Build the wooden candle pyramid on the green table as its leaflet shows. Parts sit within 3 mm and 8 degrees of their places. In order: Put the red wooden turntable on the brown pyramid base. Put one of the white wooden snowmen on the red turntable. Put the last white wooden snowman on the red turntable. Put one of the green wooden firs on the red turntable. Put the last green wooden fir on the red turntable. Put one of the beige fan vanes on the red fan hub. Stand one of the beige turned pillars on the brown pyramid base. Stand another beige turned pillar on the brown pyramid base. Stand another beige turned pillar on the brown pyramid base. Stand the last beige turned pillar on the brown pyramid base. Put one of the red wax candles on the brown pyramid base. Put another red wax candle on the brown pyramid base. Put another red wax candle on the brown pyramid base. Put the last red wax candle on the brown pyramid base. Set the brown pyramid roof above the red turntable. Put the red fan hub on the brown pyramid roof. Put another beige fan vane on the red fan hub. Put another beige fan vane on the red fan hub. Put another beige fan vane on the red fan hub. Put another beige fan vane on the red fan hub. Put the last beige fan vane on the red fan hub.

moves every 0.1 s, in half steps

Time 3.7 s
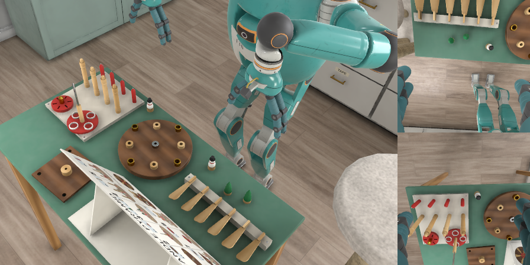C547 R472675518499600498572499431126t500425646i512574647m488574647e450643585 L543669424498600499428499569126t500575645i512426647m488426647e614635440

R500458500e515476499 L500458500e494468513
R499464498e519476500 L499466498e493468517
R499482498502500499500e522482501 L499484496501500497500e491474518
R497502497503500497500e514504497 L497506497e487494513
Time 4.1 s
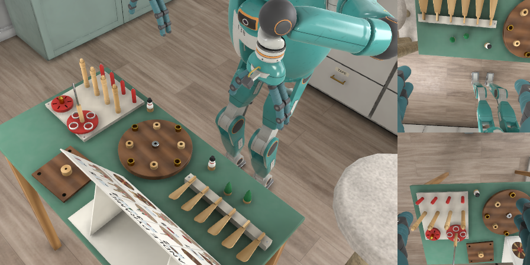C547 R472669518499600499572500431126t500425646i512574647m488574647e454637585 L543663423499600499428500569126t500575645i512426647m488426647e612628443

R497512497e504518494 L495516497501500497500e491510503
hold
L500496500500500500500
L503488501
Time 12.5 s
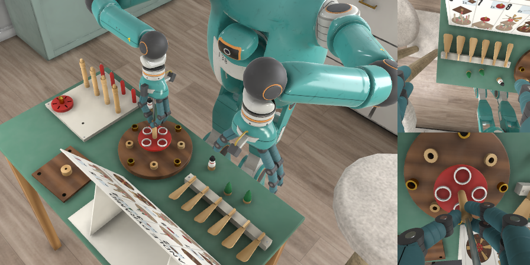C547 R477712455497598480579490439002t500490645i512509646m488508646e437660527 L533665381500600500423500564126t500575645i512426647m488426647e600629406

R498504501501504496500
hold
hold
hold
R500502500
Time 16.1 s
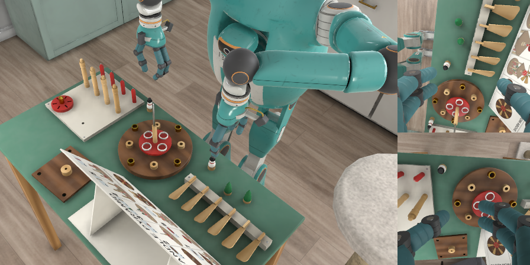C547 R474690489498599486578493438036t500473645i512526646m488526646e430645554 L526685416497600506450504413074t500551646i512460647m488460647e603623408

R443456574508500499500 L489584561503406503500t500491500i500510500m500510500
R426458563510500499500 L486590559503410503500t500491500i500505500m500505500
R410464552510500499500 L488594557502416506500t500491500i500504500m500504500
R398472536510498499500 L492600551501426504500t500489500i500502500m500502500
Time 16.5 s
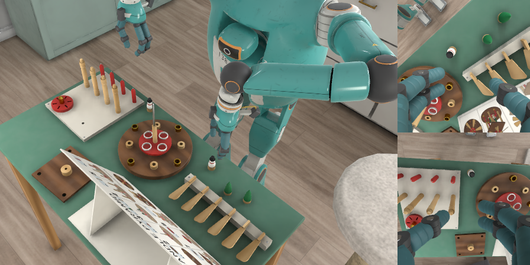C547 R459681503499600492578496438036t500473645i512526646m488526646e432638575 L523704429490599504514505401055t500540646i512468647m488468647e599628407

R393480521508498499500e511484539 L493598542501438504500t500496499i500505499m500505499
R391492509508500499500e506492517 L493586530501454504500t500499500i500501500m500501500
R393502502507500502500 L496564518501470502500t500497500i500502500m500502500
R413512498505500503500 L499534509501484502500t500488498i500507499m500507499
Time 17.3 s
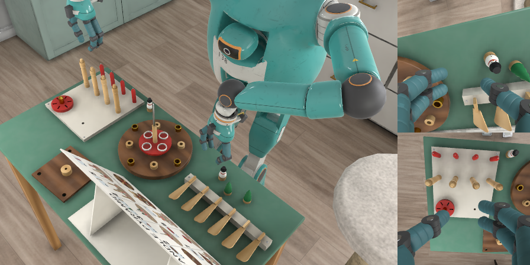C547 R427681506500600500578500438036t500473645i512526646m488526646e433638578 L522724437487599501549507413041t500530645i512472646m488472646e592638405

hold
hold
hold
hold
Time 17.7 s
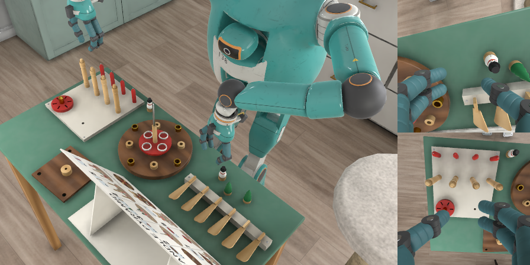C547 R427681506500600500578500438036t500473645i512526646m488526646e433638578 L522724437487599501549507413044t500531645i512470646m488470646e592638405

hold
hold
L517500482500490500500
L536500463500480500500
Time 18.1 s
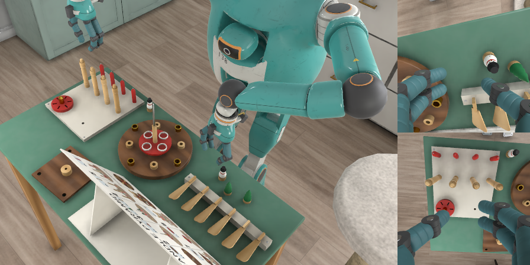C547 R427681506500600500578500438036t500473645i512526646m488526646e433638578 L523724435487599501552507415044t500531645i512470646m488470646e594637405

L541502459500476500500
L535502465500480500500
L520500478500488500500
hold
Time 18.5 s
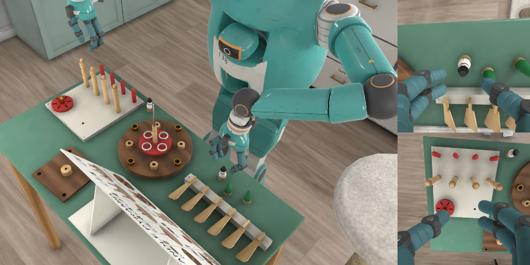C547 R427681506500600500578500438036t500473645i512526646m488526646e433638578 L530724428487599499563508423044t500531645i512470646m488470646e603637405

hold
hold
L498514501t500496500i500504500m500504500
L499526503t500495500i500505500m500505500
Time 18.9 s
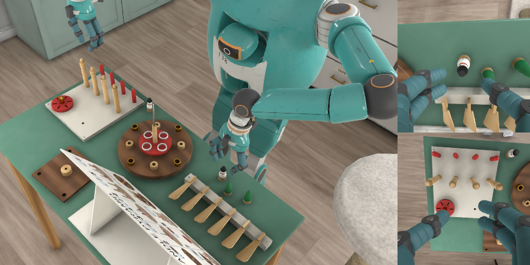C547 R427681506500600500578500438036t500473645i512526646m488526646e433638578 L530725428487599499563507423043t500531645i512471646m488471646e603638405

L501536502500502500500t500495500
L500536500t500495500i500505500m500505500
L500532500t500495500i500505500m500505500
L500522500t500495500
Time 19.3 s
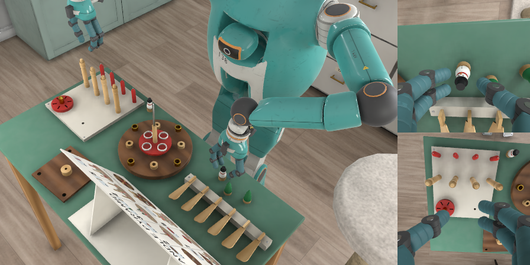C547 R427681506500600500578500438036t500473645i512526646m488526646e433638578 L530732428487599499563507422030t500524645i512477646m488477646e601642404

L500514500t500495500i500505500m500505500
L499508503t500495500i500505500m500505500
Lt500495500
L500500500t500495500i500505500m500505500
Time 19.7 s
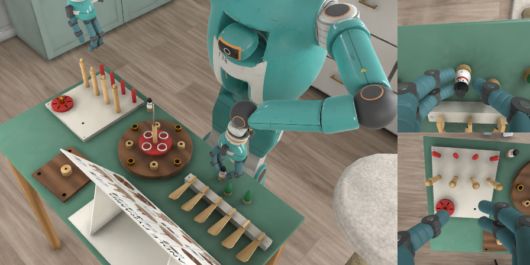C547 R427681506500600500578500438036t500473645i512526646m488526646e433638578 L530734429487599499563507422019t500518645i512482646m488482646e600644404

Lt500495500i500505500m500505500
Lt500495500
Lt500495500i500505500m500505500
Lt500499500i500505500m500505500
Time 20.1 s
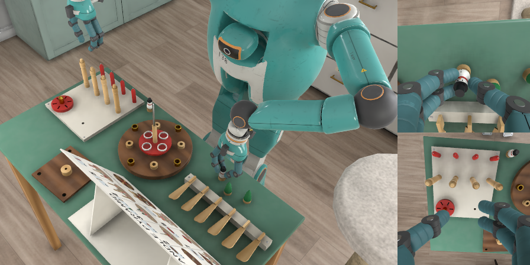C547 R427681506500600500578500438036t500473645i512526646m488526646e433638578 L530734428487599499563507422010t500514646i512486647m488486647e601644404

Lt500498499i500502499m500502499
L500498500t500494497i500504498m500504498
L497484499500502500500t500489495i500506497m500506497
L493464498500510500500t500488495m500507497e501474502
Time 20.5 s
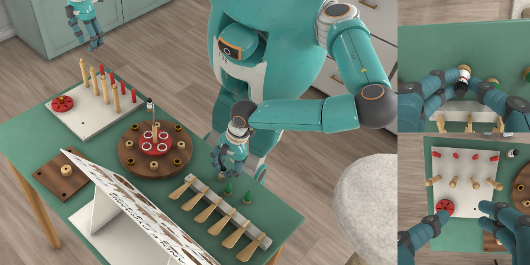C547 R427681506500600500578500438036t500473645i512526646m488526646e433638578 L530733428487599499562508422008t500513645i512488646m488487646e601643404

L473450494500534500500i500507497e489466504
L453446491500560500500m500508497e474472505
L436450486499582498500e457482504
L430458488501594497500
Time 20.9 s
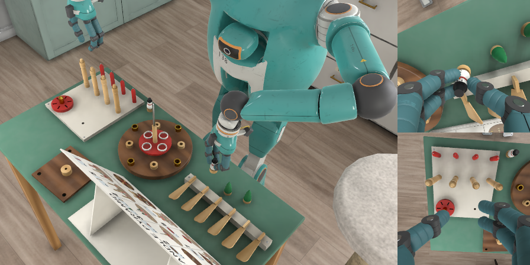C547 R427681506500600500578500438036t500473645i512526646m488526646e433638578 L521722427488599504527507404007t500512645i512488646m488487646e595637405

L427464491501598497500
L429468495500598500500
R500500500 L430474500498600501500
L432478506498600501500
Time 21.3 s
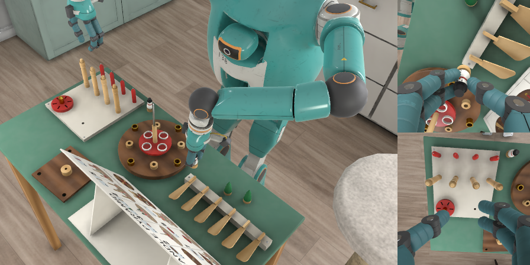C547 R427681506500600500578500438036t500473645i512526646m488526646e433638578 L506715426494599511456507411007t500512645i512488646m488487646e581639407

L435484513497598499500
L437488519497598499500
L439488527498600501500
L443490532498600501500
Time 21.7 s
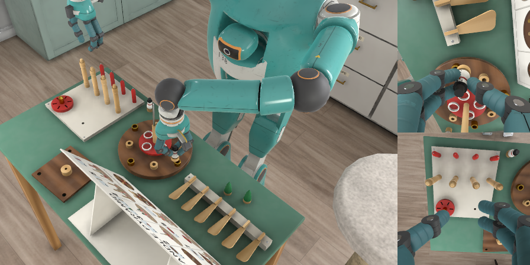C547 R427681506500600500578500438036t500473645i512526646m488526646e433638578 L492712430503599511407507464007t500512645i512488646m488487646e564642414

L446494539498598501500
L448500545498598501500
L450504551498598501500
L451508555498598501500
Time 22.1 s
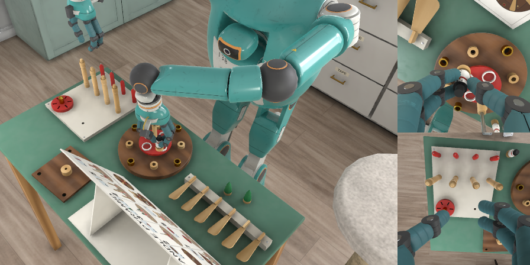C547 R427681506500600500578500438036t500473645i512526646m488526646e433638578 L481712439509599505407507535007t500512645i512488646m488487646e549644424

L453520556498598501500
L459532554498590501500
L474540534499556503500
L489540512501522502500
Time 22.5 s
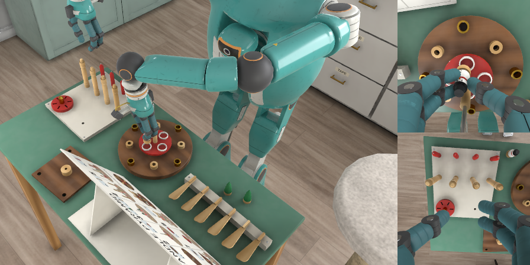C547 R427681506500600500578500438036t500473645i512526646m488526646e433638578 L473718450509600497443507582007t500512645i512488646m488487646e539648434

L498526501500506500500
hold
L500500500
hold
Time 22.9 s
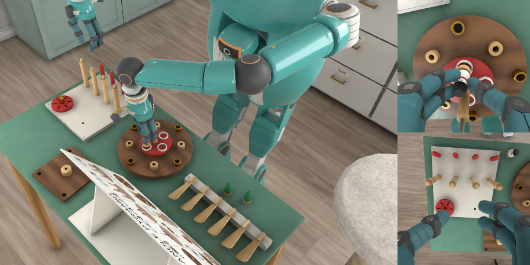C547 R427681506500600500578500438036t500473645i512526646m488526646e433638578 L472721450509600497445508583007t500512645i512488646m488487646e539650434

hold
L500504500
L498506501501502497500
L498510501
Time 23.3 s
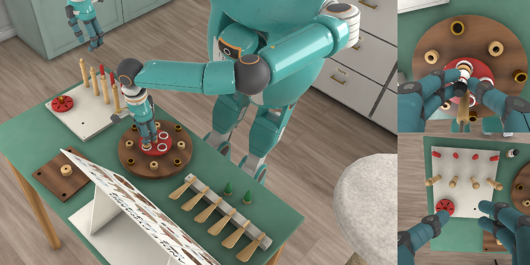C547 R427681506500600500578500438036t500473645i512526646m488526646e433638578 L472722450510599498446508584007t500512645i512488646m488487646e538650435

L500512500
L501510497500494500500
L501504497500488500500
hold
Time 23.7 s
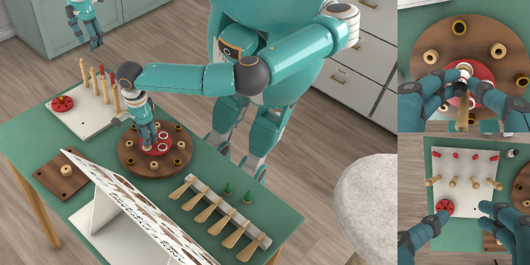C547 R427681506500600500578500438036t500473645i512526646m488526646e433638578 L472723449511599498442508581007t500512645i512488646m488487646e538651435

hold
L498500501499504498500t500493497i500505498m500506497
L498502501501506497500t500498499i500502499m500502499
Lt500501500i500499500m500499500
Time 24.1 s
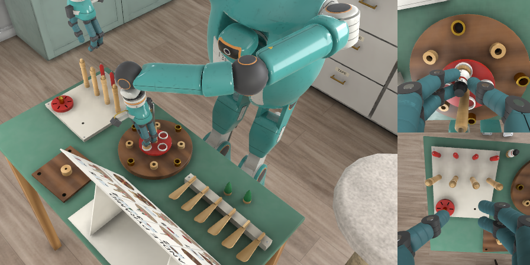C547 R427681506500600500578500438036t500473645i512526646m488526646e433638578 L472724449512599498444508582008t500513645i512487646m488487646e538652436

L500500500500502500500t500502500i500498500m500498500
Lt500503500i500497500m500496500
Lt500504500i500496500m500496500
Lt500509500i500491500m500491500
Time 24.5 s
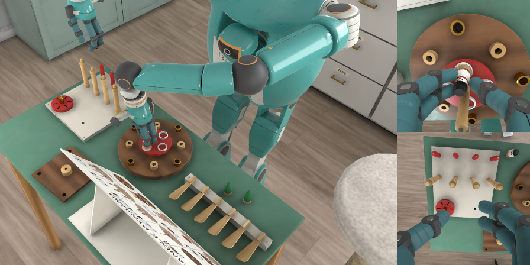C547 R427681506500600500578500438036t500473645i512526646m488526646e433638578 L472724450512599498444508583016t500516645i512484646m488483646e538652436

Lm500493500
Lt500506500
Lt500503500
R506494498500512500500t500496500i500504500m500504500 L498492501t500507500i500493500m500493500
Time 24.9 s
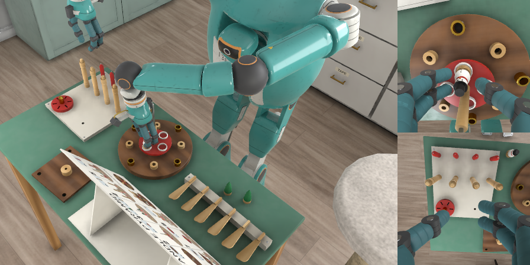C547 R427681506500600500578500437036t500473645i512526646m488526646e433638578 L472724449512599498444508583030t500524645i512477646m488477646e538652436

R520486496498536501500 L496474499t500508500i500493500m500493500
R533484493496562501500 L496460499
R546492493496586501500t500498500 L496456501
R552508493496600501500 L504456492
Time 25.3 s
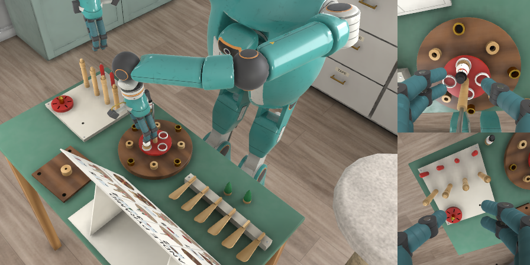C547 R435679505498600498537499407043t500469645i512530647m488530646e433637578 L471715450511599498444508583043t500531645i512471646m488471646e537648436

R554520492496604501500 L517460469500502500500
R556526490497604503500e497498486 L535466446502504499500
R555532488499602503500 L548474431502506499500
R554538490499600503500 L557484424502506499500
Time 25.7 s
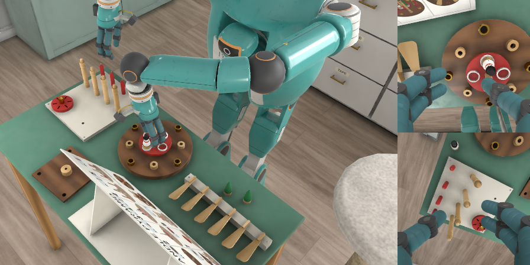C547 R447685502494600499463497407044t500469645i512530647m488530646e432637575 L479708437511599498447507585044t500531645i512470646m488470646e545643428

R552546491499600503500 L564496426501506497500
R552548491499602504500 L572500431499508498500
R554554490499602504500 L578506438500508500500e577488447
R553562488501604504500 L585510446502508499500
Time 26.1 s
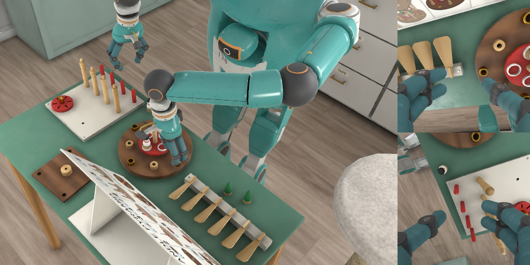C547 R458697501492600504410495458044t500469645i512530647m488530646e430642566 L495709423511599498452507587044t500531645i512470646m488470646e560641416

R553574488503606501500 L592516459501508497500
R552580491503602501500e500544449 L595520470501506497500
R548590492503592501500e502550457 L597528482502506499500
R540590493503578501500 L596534491502506499500
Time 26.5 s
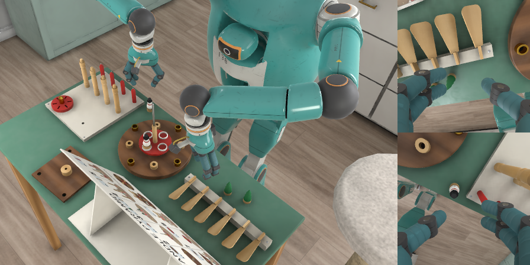C547 R469715499497599512404493527044t500469645i512530647m488530646e430652554 L516714417512599498457507590044t500531645i512470646m488470646e579641408

R528574495501554502500 L592540497499506498500
R516550497500532500500 L580542498499506498500
R506524500500514500500 L559540499
R501508502500504500500 L536532501502502499500
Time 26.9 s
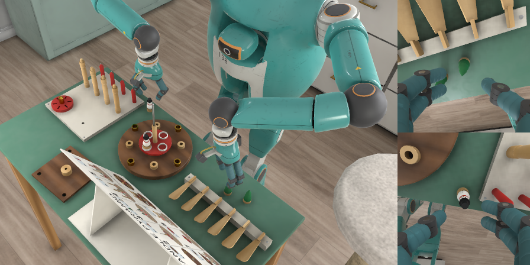C547 R472724498498599513412493547044t500469645i512530647m488530646e431660551 L531723416512599498460507591044t500531645i512470646m488470646e594643404

R498500501 L515518501
hold
hold
hold
R500512500t500505500i500495500m500496500
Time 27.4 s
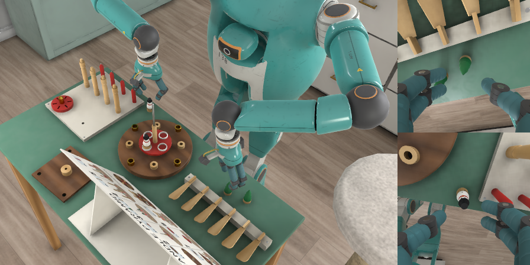C547 R472724498499599513412493547044t500469645i512530647m488530646e431660551 L532724417513599498460507591044t500531645i512470646m488470646e596644404

R500526500
R500536500t500505500i500495500m500496500
R500538500t500505500i500495500m500496500
R500532500t500505500i500495500m500496500
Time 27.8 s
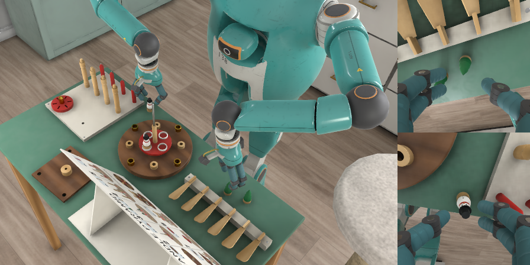C547 R472731498499599513412493547034t500474645i512525647m488525646e432664551 L532724417513599498460507591044t500531645i512470646m488470646e595644404

R500524500500498500500t500505500i500495500m500496500
R500514500t500505500i500495500m500496500
R500508500500500500500t500505500i500495500m500496500
Rt500505500i500495500m500496500
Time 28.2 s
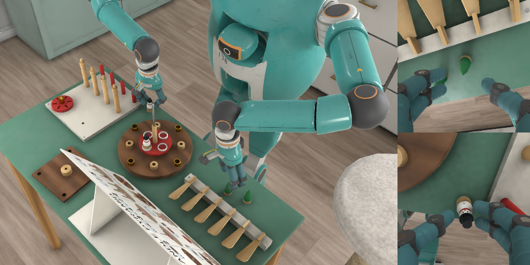C547 R472734498499599513412493546023t500480645i512519647m488521646e432666551 L532724417513599498460507591044t500531645i512470646m488470646e595644404

Rt500505500i500495500m500496500
Rt500505500i500495500m500496500
Rt500505500i500495500m500496500
Rt500505500i500495500m500496500
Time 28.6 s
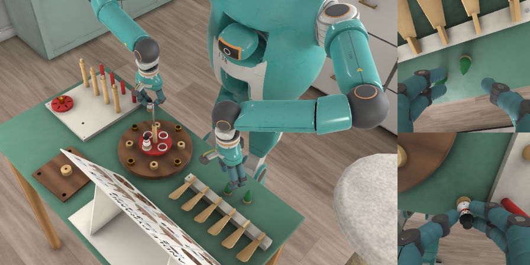C547 R472735498499599513412493546012t500486645i512514647m488517646e432666551 L532724417513599498460507591044t500531645i512470646m488470646e595644404

Rt500499500i500499500m500496500
Rt500499500m500496501
R500498500i500500499m500496500
R501482497500498500500m500495500
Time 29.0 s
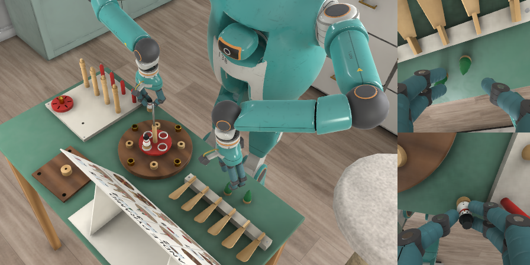C547 R472734498499599513412493546011t500485646i512514647m488513647e432666551 L532724417513599498460507591044t500531645i512470646m488470646e595644404

R503462497500492500500t500505498i500496499m500498499
R513446487500466500500t500509496i500493498m500496498
R524438477500440500500t500508497i500495498m500498498
R533438466500420500500i500494498m500496498
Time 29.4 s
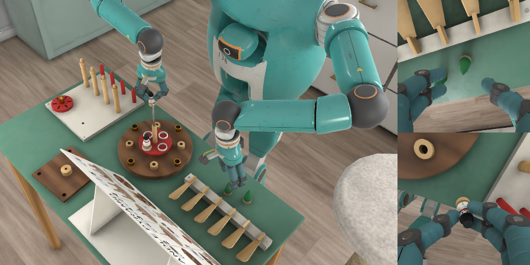C547 R475724495496599512403493523008t500487645i512513646m488512646e432661547 L532724417513599498460507591044t500531645i512470646m488470646e595644404

R534448463498408501500t500507498e509468440
R533458461498402501500
R528464459500402500500t500508497i500493498m500495498
R524470458499402498500t500509496i500492497m500494497
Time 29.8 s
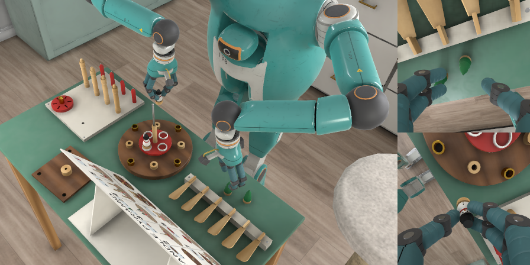C547 R481714487489599505411493455008t500488645i512513646m488512646e434655534 L532724417513599498460507591044t500531645i512470646m488470646e595644404

R519476458499402498500t500510496i500491497
R515480457499402498500m500494498
R510484454500402500500t500509496
R505490452500402500500
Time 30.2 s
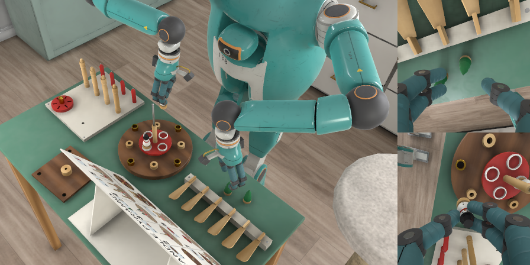C547 R485709477489599497464493407007t500488645i512513647m488511646e436653529 L532724417513599498460507591044t500531645i512470646m488470646e595644404

R502494451499402498500
R498500450499402498500e504494492
R494510451499404498500e506498492
R494530456500412500500
